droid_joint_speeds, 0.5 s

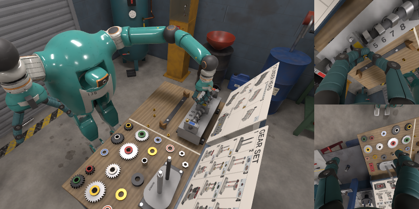R joints 125 85 -84 96 -62 107 131, 418 -319 1205, 0 1 -100, 0 100 1, 126, tips 0 -75 146, 12 74 147, -12 74 147. L joints 99 60 -87 61 -75 84 -98, 594 332 975, -1 -1 -100, -48 -88 1, 0, tips 0 10 145, 12 -1 143, -12 -12 146. Torso joints 472. Base. Camera 901 -342 1629, -49 53 -70, 73 69 1

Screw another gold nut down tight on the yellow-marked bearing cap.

[0.01, 0.00, 0.00, 0.00, 0.00, 0.00, 0.00, 0.00, 0.000, 0.000, 0.000, 0.000, 0.000, 0.000, 0.000, 0.000, 0.000, 0.00, 0.02, 0.01, 0.05, -0.01, 0.00, -1.25, 1.00, 0.000, 0.000, 0.000, 0.000, 0.000, 0.000, 0.000, 0.000, 0.000, -0.001, 0.000, 0.000, 0.000]
